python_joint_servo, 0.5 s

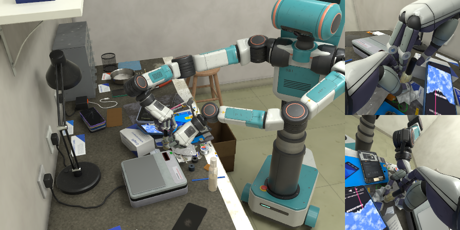R joints 79 57 -55 60 109 -104 -92, 554 -402 103, 0 1 -100, -16 99 1, 32, tips 15 24 122, 23 71 123, 6 72 122, -9 31 78, -18 32 70. L joints 76 -19 -89 62 16 -49 126, 556 -397 45, 9 -76 -64, -99 -12 0, 24, tips 15 -24 123, 24 -62 123, 6 -62 123, -8 -29 67, -16 -31 59. Torso joints 260. Camera 1482 226 909, -70 -45 -55, -51 86 -5
right.servo_j([1.381, 0.989, -0.952, 1.055, 1.908, -1.818, -1.611])
right.gripper.move(0.032)
right.move_thumb(0.015, 0.024, 0.122)
right.move_index(0.023, 0.071, 0.123)
right.move_middle(0.006, 0.072, 0.122)
right.move_ring(-0.009, 0.031, 0.078)
right.move_little(-0.018, 0.032, 0.070)
left.servo_j([1.329, -0.336, -1.545, 1.080, 0.287, -0.861, 2.207])
left.gripper.move(0.024)
left.move_thumb(0.015, -0.024, 0.123)
left.move_index(0.024, -0.062, 0.123)
left.move_middle(0.006, -0.062, 0.123)
left.move_ring(-0.008, -0.029, 0.067)
left.move_little(-0.016, -0.031, 0.059)
torso.move(0.260)

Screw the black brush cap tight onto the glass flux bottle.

right.servo_j([1.388, 0.980, -0.956, 1.047, 1.896, -1.828, -1.621])
right.gripper.move(0.023)
right.move_thumb(0.015, 0.028, 0.122)
right.move_index(0.023, 0.064, 0.123)
right.move_middle(0.006, 0.068, 0.122)
left.servo_j([1.328, -0.334, -1.544, 1.080, 0.286, -0.860, 2.206])
left.gripper.move(0.009)
left.move_thumb(0.016, -0.034, 0.120)
left.move_index(0.023, -0.058, 0.122)
left.move_middle(0.006, -0.060, 0.122)
left.move_ring(-0.008, -0.029, 0.065)
left.move_little(-0.016, -0.031, 0.060)
